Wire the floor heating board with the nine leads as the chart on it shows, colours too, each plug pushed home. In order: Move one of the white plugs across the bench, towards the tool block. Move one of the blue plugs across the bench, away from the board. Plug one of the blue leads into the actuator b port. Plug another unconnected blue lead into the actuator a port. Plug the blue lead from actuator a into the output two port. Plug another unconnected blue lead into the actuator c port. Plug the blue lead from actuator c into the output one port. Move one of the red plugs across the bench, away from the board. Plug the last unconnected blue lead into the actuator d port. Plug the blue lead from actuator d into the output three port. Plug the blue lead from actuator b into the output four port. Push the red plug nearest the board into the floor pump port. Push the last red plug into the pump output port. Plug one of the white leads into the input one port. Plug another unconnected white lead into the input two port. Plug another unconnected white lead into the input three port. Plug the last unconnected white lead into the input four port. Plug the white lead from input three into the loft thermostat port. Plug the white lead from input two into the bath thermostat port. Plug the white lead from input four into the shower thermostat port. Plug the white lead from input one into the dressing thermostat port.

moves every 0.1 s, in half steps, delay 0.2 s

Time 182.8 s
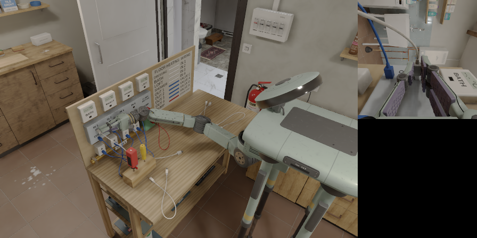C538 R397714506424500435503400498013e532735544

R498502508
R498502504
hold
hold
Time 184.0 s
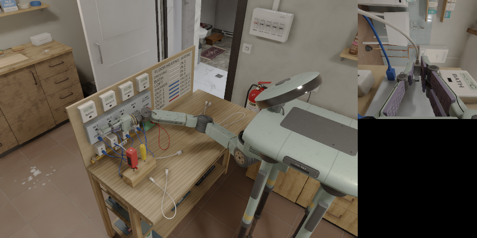C538 R401714504419499442503400498013e538735548

hold
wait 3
R498500501
R494500501499502498500
R490500503
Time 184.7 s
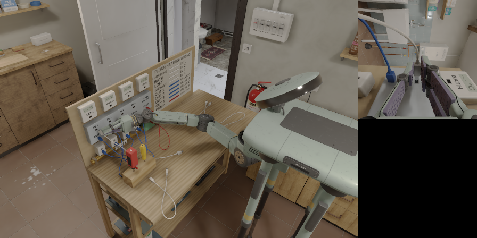C538 R401714503418499442503400498013e538735548

R489500504500502500500
R491500505
R493500504
R493500504
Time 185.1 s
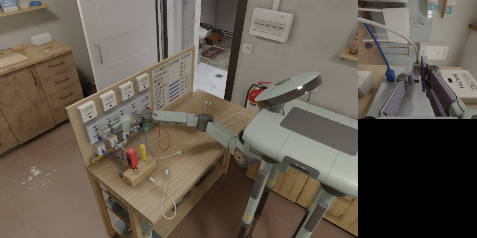C538 R399714504418500443502400498013e537734548

R493500504
R495500503
R496500500
R497500499
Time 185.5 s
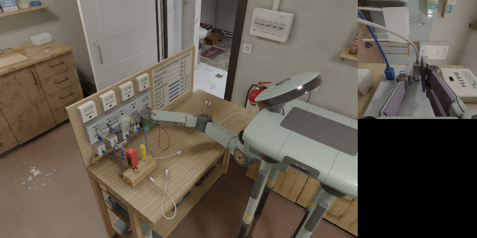C538 R398714505418500443502400498013e536734547

R496500500
R495500503500494500500
R495500507500486500500
R494502510500484500500
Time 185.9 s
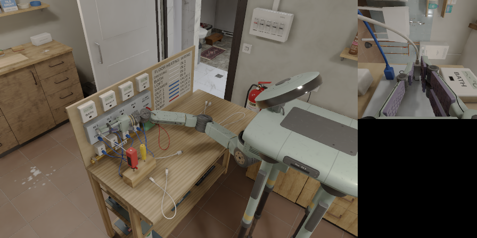C538 R397714505418500443502400498013e536734547

R494502510500490500500
R492502510500496500500
hold
R493502504
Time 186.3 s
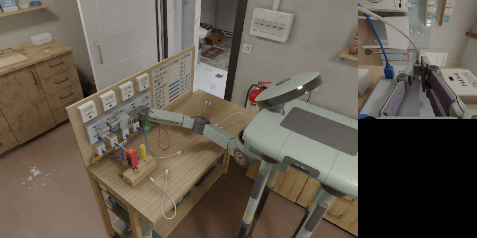C538 R397714506424499435503400498013e531736543

hold
hold
R500502500
R505502497
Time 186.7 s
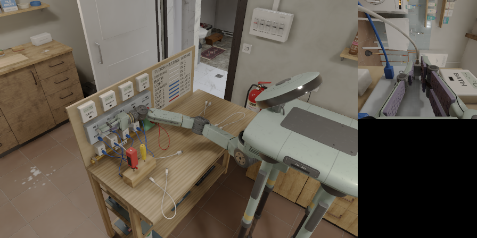C538 R397714506425499434503400498013e531736543

R508502493500506500500
R510500489500512500500
R512498484502516499500
R512498484502514499500
